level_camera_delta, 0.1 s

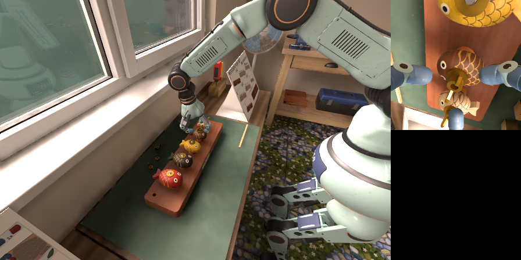R 15 477 606, 27 96 9, -69 13 71, 56, tips 0 -36 137, 31 17 137, -31 18 137. Base. Camera 592, -1 63 78, 100 1 0

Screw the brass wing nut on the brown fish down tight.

R499497501500500500501t500500500i500500500m500500500 B500500500
